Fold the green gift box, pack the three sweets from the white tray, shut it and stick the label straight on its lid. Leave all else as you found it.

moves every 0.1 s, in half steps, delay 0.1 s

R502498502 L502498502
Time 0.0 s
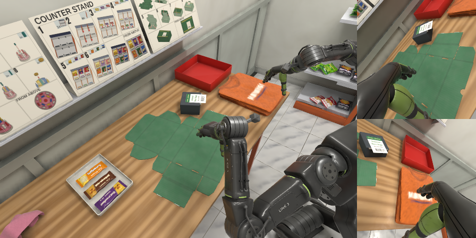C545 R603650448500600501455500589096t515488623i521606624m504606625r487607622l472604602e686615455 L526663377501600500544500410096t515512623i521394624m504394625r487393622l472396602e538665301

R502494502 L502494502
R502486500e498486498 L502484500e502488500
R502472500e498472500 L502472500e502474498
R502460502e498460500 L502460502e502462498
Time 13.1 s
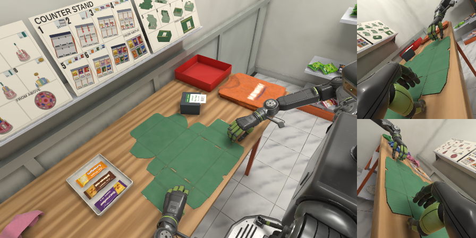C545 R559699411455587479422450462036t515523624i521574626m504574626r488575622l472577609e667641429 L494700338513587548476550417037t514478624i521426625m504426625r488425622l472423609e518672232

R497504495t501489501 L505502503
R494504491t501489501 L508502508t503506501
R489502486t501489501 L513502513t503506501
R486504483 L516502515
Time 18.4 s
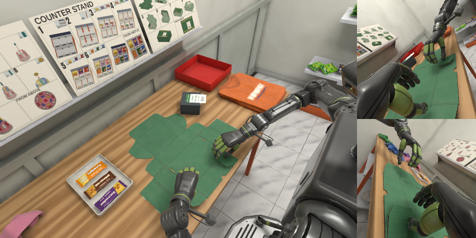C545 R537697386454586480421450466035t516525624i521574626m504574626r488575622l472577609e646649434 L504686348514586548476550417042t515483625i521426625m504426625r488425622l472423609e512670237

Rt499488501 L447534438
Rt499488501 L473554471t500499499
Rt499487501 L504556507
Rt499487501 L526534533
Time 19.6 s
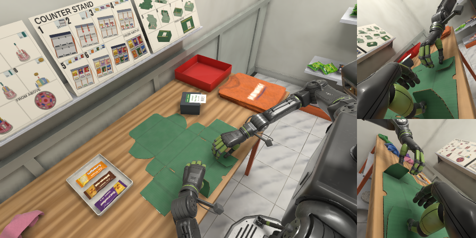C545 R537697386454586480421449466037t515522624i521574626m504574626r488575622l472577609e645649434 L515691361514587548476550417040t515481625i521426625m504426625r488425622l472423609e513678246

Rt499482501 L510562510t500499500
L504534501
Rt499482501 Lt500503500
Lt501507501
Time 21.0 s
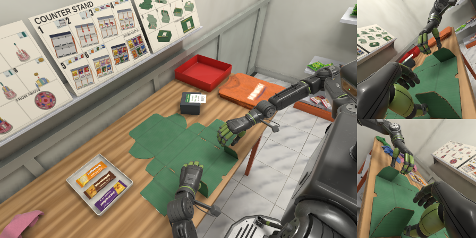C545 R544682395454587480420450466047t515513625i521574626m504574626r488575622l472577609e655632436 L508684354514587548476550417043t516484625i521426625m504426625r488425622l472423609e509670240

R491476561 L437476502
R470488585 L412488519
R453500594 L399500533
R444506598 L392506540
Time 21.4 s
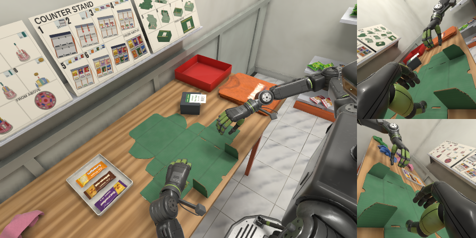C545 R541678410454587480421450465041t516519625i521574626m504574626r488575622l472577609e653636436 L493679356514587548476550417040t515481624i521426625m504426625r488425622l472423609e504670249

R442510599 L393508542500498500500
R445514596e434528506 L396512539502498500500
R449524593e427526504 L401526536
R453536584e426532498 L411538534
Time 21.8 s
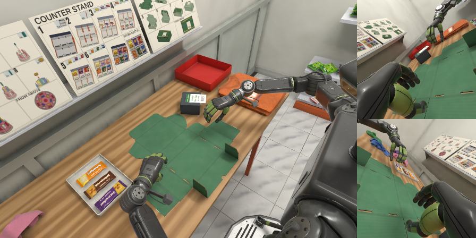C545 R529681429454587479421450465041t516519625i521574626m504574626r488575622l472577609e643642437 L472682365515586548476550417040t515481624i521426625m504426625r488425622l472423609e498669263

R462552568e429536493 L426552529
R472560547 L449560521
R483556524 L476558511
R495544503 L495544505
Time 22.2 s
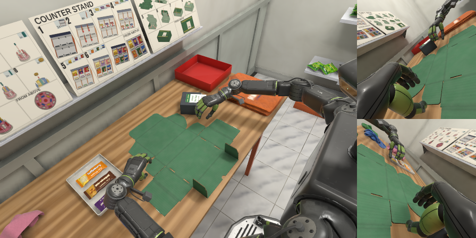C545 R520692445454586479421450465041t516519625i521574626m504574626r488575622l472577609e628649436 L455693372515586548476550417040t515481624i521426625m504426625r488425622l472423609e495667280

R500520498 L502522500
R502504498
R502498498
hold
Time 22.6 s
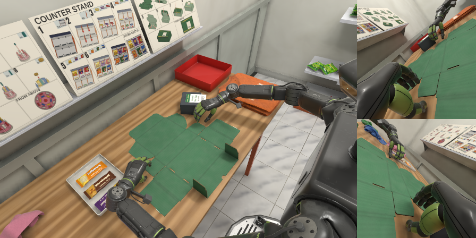C545 R519698445454586480421450466041t516519625i521574626m504574626r488575622l472577609e625652434 L455699373514587548476550417040t515481624i521426625m504426625r488425622l472423609e496668282

hold
hold
R502496498 L502496498
R502494498
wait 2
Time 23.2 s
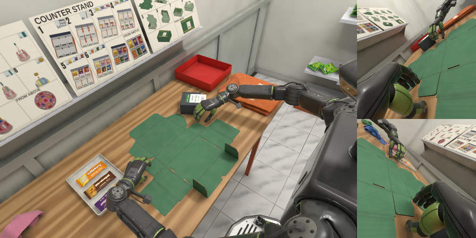C545 R519697445454587480421450466041t516519625i521574626m504574626r488575622l472577609e625652435 L455699373514587548476550417040t515481624i521426625m504426625r488425622l472423609e496668282

hold
R498498498 L502498500
R494500499 L501500504
R488500492 L504500507
R486500485 L508500510
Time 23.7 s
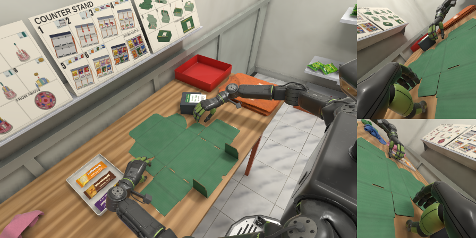C545 R518698446454587480421450466041t516519625i521574626m504574626r488575622l472577609e624652434 L455699373514587548476550417040t515481624i521426625m504426625r488425622l472423609e496668283

R486500483 L513500512
R488500484 L512500510
R490500484 L510502508
R491502486 L510502506
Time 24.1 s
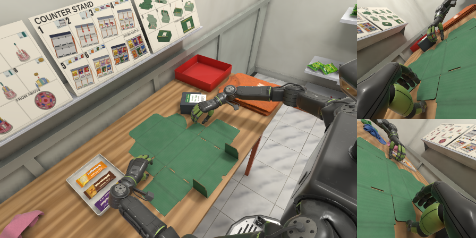C545 R515698442454587480421450466041t516519625i521574626m504574626r488575622l472577609e622653434 L457699376514587548476550417039t515480624i521426625m504426625r488425622l472423609e497669284

L507500505t500501501
hold
R500500498
L502502500t501501500
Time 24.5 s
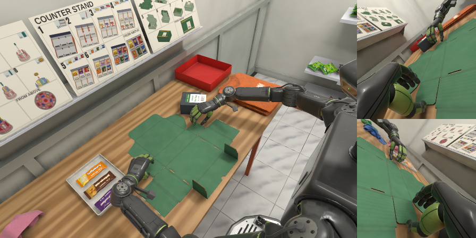C545 R514698441454587480421450465040t515519624i521574626m504574626r488575622l472577609e622653434 L457699377513587548476550417039t515480624i521426625m504426625r488425622l472423609e497669284

hold
R499500496 L502502502t501502500
R496498493 L505498505
R496490493 L507490505
R497480495 L507480503
R496470493t501503500 L507470503t502498500
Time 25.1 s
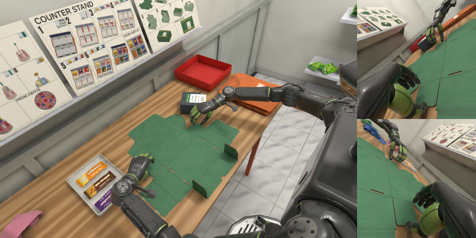C545 R513697440454587480420450465043t514516625i521574626m504574626r488575622l472577609e622653434 L458698378514587548476550417043t514484625i521426625m504426625r488425622l472423609e497669284

R495462489t501504500 L508462507t502496500
R491458486t502505500 L513460512t503495500
R486460483t503507500 L516460517t503493500
R483464477t503508499 L519464520t504492499
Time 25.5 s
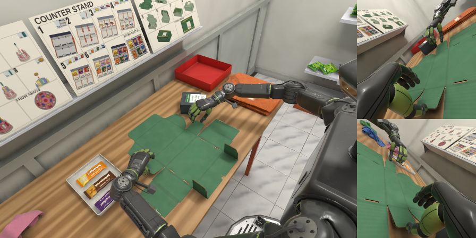C545 R511690439454587480420450465045t513514625i521574626m504574626r488575622l472577609e622649436 L459691379513587548476550417046t513487625i521426625m504426625r488425622l472423609e496667283

R480470476t504510499e489482505 L522468524502500498500t504490499
R499472496 L508468507t505488499
R527476529t505511499 L486470483t505488499
R541500546t501502500 L503486503t501497500
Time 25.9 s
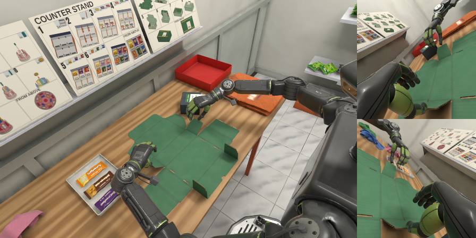C545 R510683437455587480420451465037t516522624i521574626m504574626r488575622l472577609e623645437 L461684381514587548476550417037t517478624i521426625m504426625r488425622l472423609e494665283

R542536540t499497500 L549514555t498503500
R526562523t498495501 L573546580t498505500
R505568503e485530487 L568568575
R483548479t499498500 L546572549500500500500t499502500
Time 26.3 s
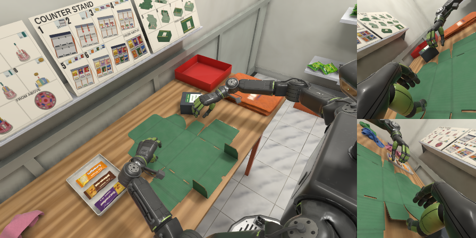C545 R517692445454586480421450466039t516520625i521574626m504574626r488575622l472577609e624651435 L471689392514587548476550417039t516480624i521426625m504426625r488425622l472423609e499671290

R467516460 L521560522
R461478453 L507534505
R463448455 L503514497
R461446453
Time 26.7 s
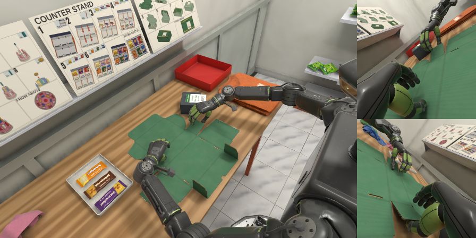C545 R511695438454586480421450465041t515519624i521574626m504574626r488575622l472577609e621652434 L475699397514586548476550417037t515478623i521426625m504426625r488425622l472423609e502673293

R451460445e468476503 Lt500505502
R448488440t501502500e458488497 Lt500507502
R448518442e456508487 Lt500507502
R464546457e463528480 Lt500508501
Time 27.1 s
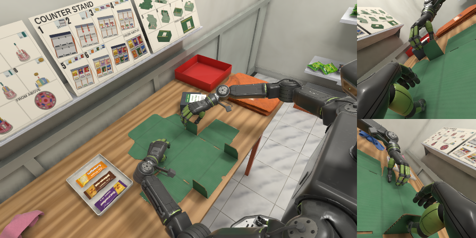C545 R500688425454587480421450465041t515518624i521574626m504574626r488575622l472577609e612648434 L475699397514587548476550417036t515477624i521426625m504426625r488425622l472423609e502673293

R483566479t501502500e476542477 L504510499t500509501
R497554495 L494484489t500510501e490490490
L482446475t499510501e477480478
R501510496t499495501 L467432460t500505501e474476473
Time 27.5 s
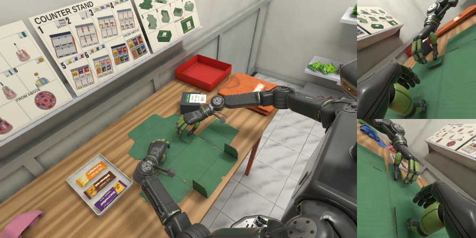C545 R496697421454586480421450466034t517525623i521574626m504574626r488575622l472577609e609653431 L474696396514587547476550416042t515483625i521426625m504426625r488425622l472423609e500671291

Rt498493501 L457452446t500497500
Rt498492502 L453470443t500495499
R501510496t498491502 L451474443
Rt498491502 L447492436
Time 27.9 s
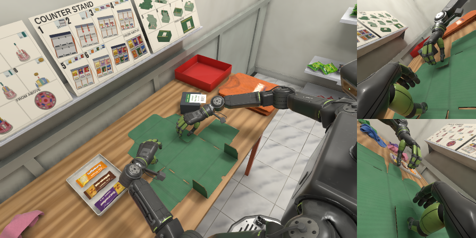C545 R496697421454587480420450466035t516524624i521574626m504574626r488575622l472577609e609653431 L466687386514587548476550417042t515483625i521426625m504426625r488425622l472423609e496668286

Rt498490501 L439518427
Rt498489501 L458544448
Rt498488501 L488560484
Rt499488501 L516550519
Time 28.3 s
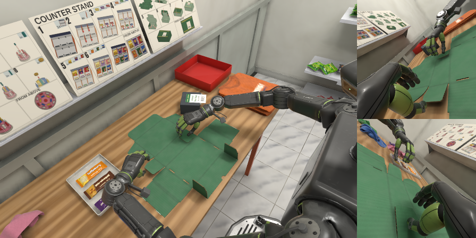C545 R496697421454587480420450466036t515523624i521574626m504574626r488575622l472577609e609653431 L454692373514586548476550417040t515481624i521426625m504426625r488425622l472423609e495667283

Rt499488501 L533518540
Rt499487501 L539480545
Rt498486501 L538452541
L541448546t500499500e495492507
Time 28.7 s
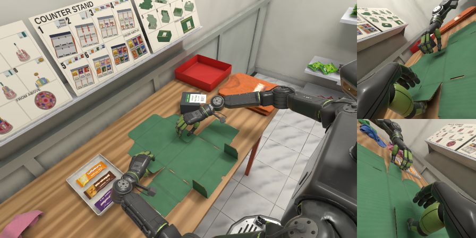C545 R495697421454587480420450466037t516523624i521574626m504574626r488575622l472577609e609653431 L461694381514587548476550417041t515482624i521426625m504426625r488425622l472423609e497669285

Rt498485501 L549460557
L553486562
Rt498485501 L550518559
Rt499484500 L536546543t501498500
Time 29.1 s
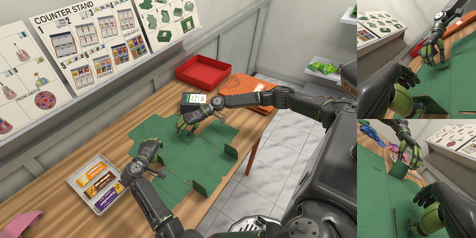C545 R495696420454587480421450466038t515522624i521574626m504574626r488575622l472577609e609653431 L471688393514587548476550417041t514482624i521426625m504426625r488425622l472423609e498670290

L519566520
Rt498483500 L507554505
L502524500
Rt499483501 Lt500504501
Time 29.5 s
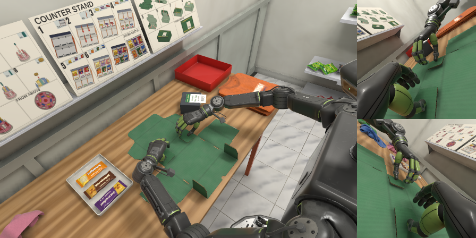C545 R495696420454586480421450466039t515521624i521574626m504574626r488575622l472577609e609653431 L475698397514586548476550417035t516476623i521426625m504426625r488425622l472423609e501673293

Lt500506502
Rt500483501 Lt500507502
Lt499508502
R505514503 L504510501t499509501
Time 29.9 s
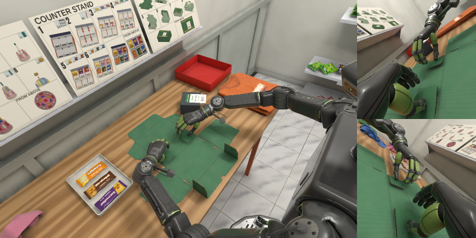C545 R495696420454586480421450466039t514520624i521574626m504574626r488575622l472577609e609653431 L475698397514587548476550417035t516476624i521426625m504426625r488425622l472423609e501672293

R518484517t500482501 L491480488t499510501
R535440537t500482501 L472436465t499511501
R550408548t500491500 L459406445
R562408550t501510500e557450528 L460408431t500498500
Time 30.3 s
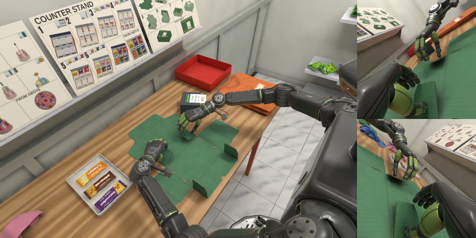C545 R500689426454587480420450466056t514504625i521574626m504574626r488575622l472577609e616647435 L470689392514587548476550417044t515485625i521426625m504426625r488425622l472423609e497669288

R579442544t501515500e568468520 L467442415t500495499
R598478536e584488510 L475478397
R611504531t500507500e595498502 L485504387
R617516529e597498495 L490514381t500499500
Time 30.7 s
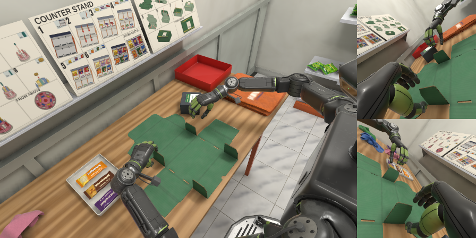C545 R519679435454587480421450465042t515517625i521574626m504574626r488575622l472577609e635642438 L463680372514587548476550417040t515481624i521426625m504426625r488425622l472423609e496667272

R617522527e592496490 L490522381500502500500e515500411
R614526526 L489526384
R600540525 L487538396
R581554523 L488554417
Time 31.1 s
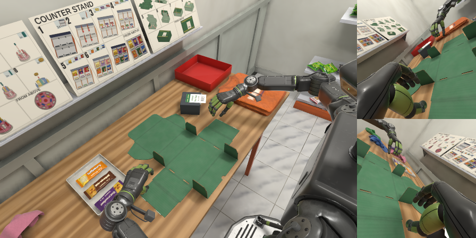C545 R544685442454586480421450466040t515519625i521574626m504574626r488575622l472577609e654641434 L460685347514586548476550417040t515481624i521426625m504426625r488425622l472423609e500668253

R550560514 L493562448
R517556502e500532490 L500556482
R502538498e492530493 L503536497
L504514499
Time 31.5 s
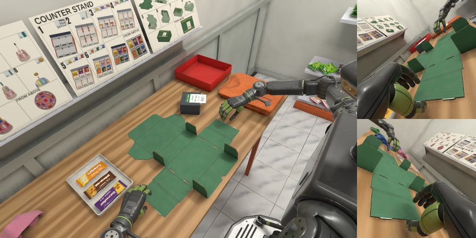C545 R552697444454586480421449466040t515519625i521574626m504574626r488575622l472577609e656647432 L459698338515586548476551417040t515481624i521426625m504426625r488425622l472423609e503671251

hold
R502496498
hold
R498500498 L502500500
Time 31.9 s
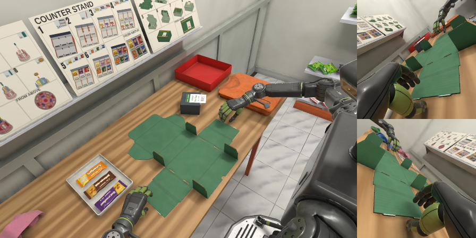C545 R552698444454586480421450466040t515519625i521574626m504574626r488575622l472577609e656647432 L459699338515586548476550417040t515481624i521426625m504426625r488425622l472423609e503671251

R494502499 L504500501
R490500494 L509500504
R489500486 L512500510
R488500484 L513500512
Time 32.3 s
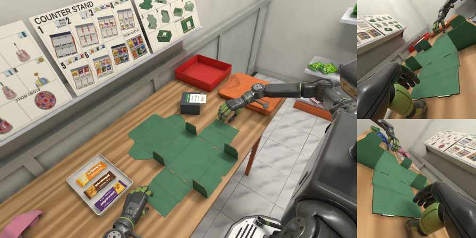C545 R550698443454586480421450466040t515519625i521574626m504574626r488575622l472577609e655648432 L460699339515586548476550417040t515481624i521426625m504426625r488425622l472423609e504671251

R490502484 L510502510
R491502486t500500499 L508502508
R493502487t500499499 L508500507
L505500503
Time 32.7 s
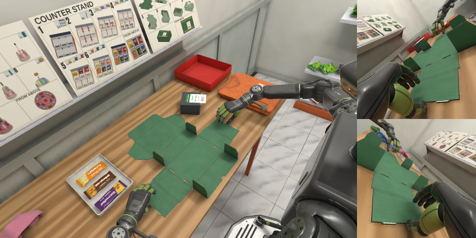C545 R548699440454587480421450466039t515520624i521574626m504574626r488575622l472577609e654648432 L462700341515586548476550417039t515480624i521426625m504426625r488425622l472423609e504672252

R499500496 L504500501
Rt501499500
L502500500t501501500
R500500498
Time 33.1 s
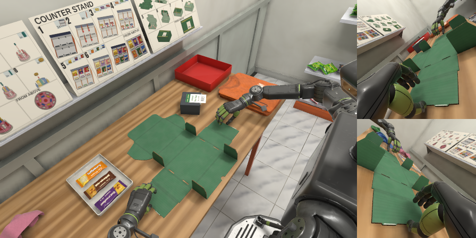C545 R548699440454587480421450466040t514519624i521574626m504574626r488575622l472577609e654648432 L463700341515587548476550417039t514480624i521426625m504426625r488425622l472423609e504672252

R497500495t502499501 L503500503
R494498491 L508498507
R494492489 L508492507t502500501
R496486491 L507484505
R496476493t504503500 L505474505t504496500
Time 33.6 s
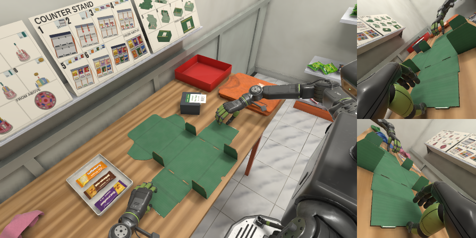C545 R547698439455587480420450466044t513515625i521574626m504574626r488575622l472577609e654648433 L464699342514587548476550417044t513485625i521426625m504426625r488425622l472423609e504672251

R494466493t504506500 L507466505t504493500
R494462489t504508500 L510464508t504491499
R490464484t504510500 L513464512t504490499
R486466483t505512499 L516468515t505488499
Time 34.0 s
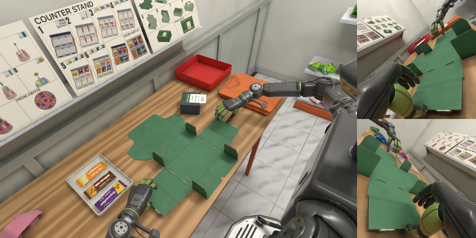C545 R546692438454587480420450465047t513512625i521574626m504574626r488575622l472577609e655646433 L464693343514587548476550417047t513488625i521426625m504426625r488425622l472423609e503671251

R483468479t506514499 L516470519t506486499
R483474477t507516498 L518474518t506485498
R485480477t507517498 L518480518t506483498
R494486489t508519498 L521468520496506501500t507483498
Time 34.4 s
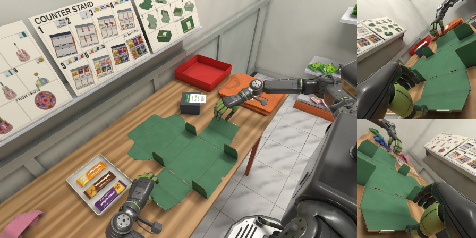C545 R544686436455587481420451465048t512511625i521574626m504574626r488575622l472577609e654643434 L467686345514587547476549416046t513487625i521426625m504426625r488425622l472423609e502669251

R508494507t508518498 L525450519487516505500t507487498i500496500m500496500r500497500l500496500
R519498522498498502500t503507499e510494498 L536454535479520509500t502511501i500484500m500484500r500486500l500485499
R528496527t497494501e510488500 L558476557476522511500t497526502i500481500m500482500r500481500l500482497
R529504520t496491502 L576494575474524514500t496524501m500486500
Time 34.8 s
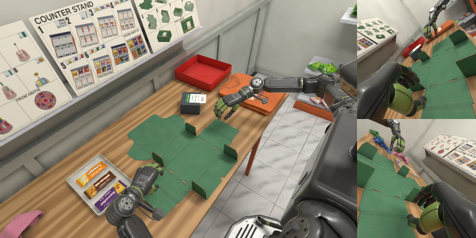C545 R546684437455587480421450464031t519529623i521574626m504574626r488575622l472577609e656641434 L474678352514593534463537415050t519481624i521416626m504416626r487416622l472412609e495664259

R528516516500500500500t497492501 L582504584475524516500t497514500
R527524512500498500500t498496500 L584508586473524516500
R523528509 L583510586472524514500m500499500
R519530502500494500500 L572518576478520513500
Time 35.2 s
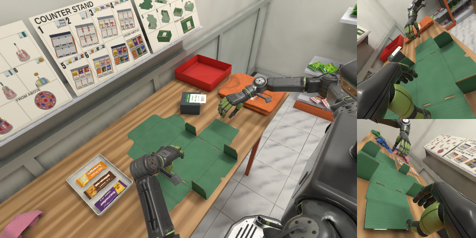C545 R551687441455587479421450464040t516520624i521574626m504574626r488575622l472577609e658642433 L490679367508599515446517418079t515500625i521406625m504406626r487406622l472405606e492662275

R515530495500490500500 L560534560484516512500
R512528489500486500500 L538556535489510506500
R510528488500484498500 L517574513495506503500
R500518480500486498500 L504576501
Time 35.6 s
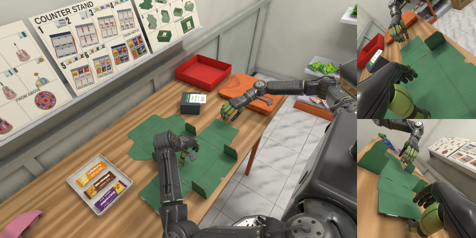C545 R555695440456586475425450458040t515519624i521574626m504574626r488575622l472577609e656646432 L503690381500600500435500424080t515501625i521406625m504406626r487406622l472404606e495663293

R490506472502490500500 L500566498
R482498467502494500500 L499552496
R482498467500494500500 L502540498
R481480467500494500500 L501528496
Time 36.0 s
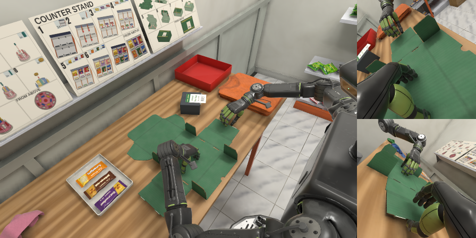C545 R553697435458587473427450453040t515519624i521574626m504574626r488575622l472577609e654647433 L503702381500600500434500425079t515501625i521406625m504406625r487406622l472404606e497667292

R474456465498494500500 Lt500499500
R470440468498494500500t503507500e490480510 Li500499500m499497501
R470434468498492500500t505514500 Lt500497500m499496501
R469434464498490500500t506520500 Li500498500m499495501
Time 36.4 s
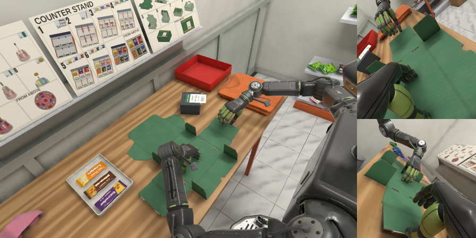C545 R549687429460587472429451449054t511505624i521574626m504574626r488575622l472577609e652644435 L504702382500600502434501425080t515503624i521407625m504409624r487406622l472404606e497668292

R467440460496490501500t506522499 Lt500496500
R462446457497492503500t505518498 Lm499495502
R462450459498492502500t500501500 Lm499495502
R459456456498492500500t498494501 Lt500497500m499495502
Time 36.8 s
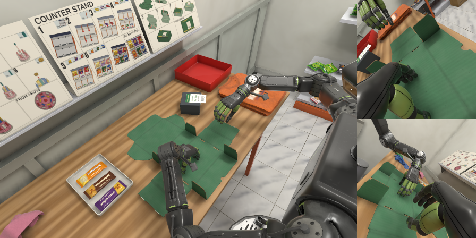C545 R542675420462587468434450444032t517527623i521574626m504574626r488575622l472577609e646642436 L503702381500600502434501425080t515501624i521405625m504407624r487406622l472404606e497668292

R456464450500492500500t498492501e459492509
R453474447500492500500e455492508
R453482447500492500500 Lt500496501m499494502
R453490445500492500500
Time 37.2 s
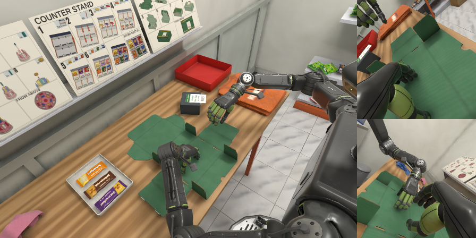C545 R533668409464587466437451440040t515520624i521574626m504574626r488575622l472577609e636642438 L503702381500600502434501425080t515501624i521405625m504407625r487406622l472404606e497668292

R453498445498492500500 Li500501500
R465500461
R484500485500498500500 Lm498493502
Lt500496501
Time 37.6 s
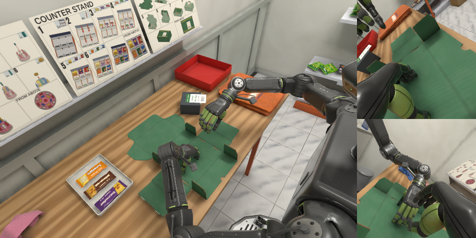C545 R525667400466587464440450437040t515519624i521574626m504574626r488575622l472577609e628643438 L503702381500600502434501425080t515501624i521406625m505407625r487406622l472404606e497668292

Lm498493502
hold
L499528496m498492502
R498502502
R497504503
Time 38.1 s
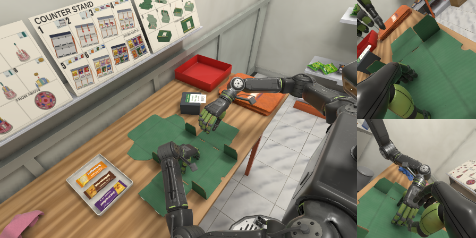C545 R525667400466587464440450437040t515519624i521574626m504574626r488575622l472577609e628643438 L503702381500600502434502425080t515501625i521406625m504407625r487406622l472404606e497668292

R497502503 Lt500496500m498491501
hold
hold
Lm497491501
R509504514500502500500 Lt500496501
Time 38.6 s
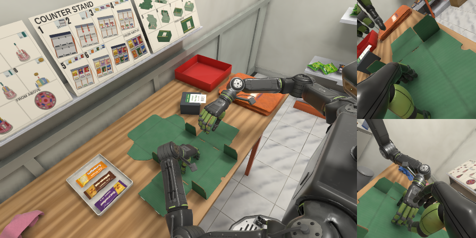C545 R525667400466587464440450437040t515519624i521574626m504574626r488575622l472577609e628644438 L503702381500600502434502425080t515501624i521406625m504406625r487406622l472404606e497668292

R538518551500510500500
R565528582500516500500e584494498 Lm497491501
R576532596500518500500e589488495
R574534594500518500500e582488490
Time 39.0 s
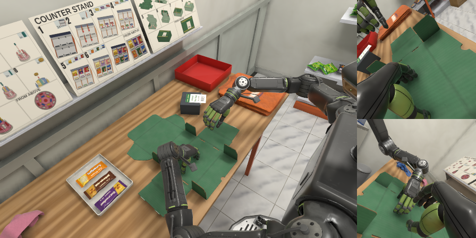C545 R532671410463587466436450441040t515519624i521574626m504574626r488575622l472577609e638643437 L503702381500600502434501425079t515500625i521406625m504406625r487406622l472404606e497668292

R572538593500518500500
R569544589500518500500 Lm497490501
R560564575500516500500
R543584556502512498500
